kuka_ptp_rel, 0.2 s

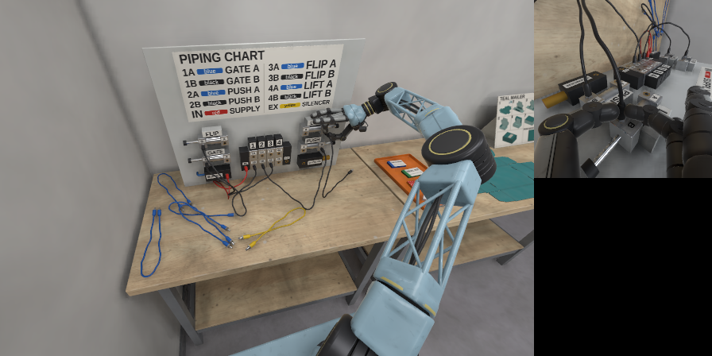R joints 60 62 56 54 5 85 -102, 819 -327 248, 25 75 -61, 6 62 79, 6, tips 0 -17 158, 30 105 172, 0 12 161, -30 94 176. Torso joints 468. Base. Head -16 40. Camera 21 179 749, 74 -21 -64, -28 -96 0

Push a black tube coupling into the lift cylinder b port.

PTP_REL {A1 0.61, A2 -0.38, A3 0.14, A4 0.98, A5 0.13, A6 -0.33, A7 -0.18}
GRIP(7.1)
SET_thumb({thumb_x 0.0, thumb_y -6.0, thumb_z 2.0})
SET_index({index_x 0.0, index_y -1.8, index_z 0.6})
SET_middle({middle_x 0.0, middle_y 9.0, middle_z 4.1})
